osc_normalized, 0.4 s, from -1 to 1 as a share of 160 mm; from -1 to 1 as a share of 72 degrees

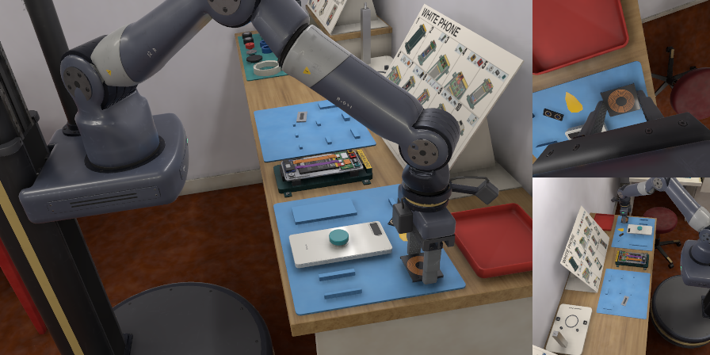R 560 -336 25, 0 0 -100, 1 -100 0, 57. Base. Camera 316 -914 593, 2 85 -53, 99 -10 -12

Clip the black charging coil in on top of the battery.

[-0.040, 0.128, 0.207, 0.000, 0.000, 0.000, 0.06, 0.000, 0.000, 0.000]
